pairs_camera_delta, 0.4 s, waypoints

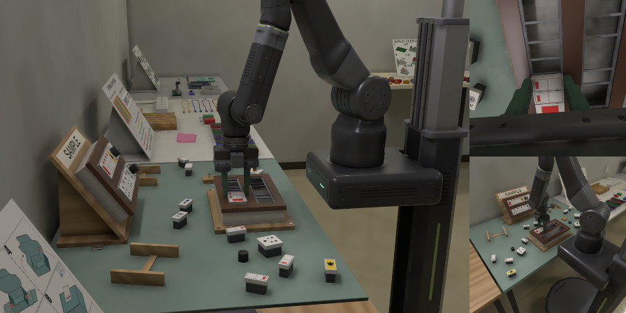R 3 90 1337, 1 96 29, 99 -4 11, 44. Base. Camera 544, -1 -96 -29

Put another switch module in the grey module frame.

position x=+0 y=-1 z=-1 rotation rx=-0.1 ry=+0.0 rz=+0.0 grip=+15 | base forward=+0 left=+0 turn_left=+0.0
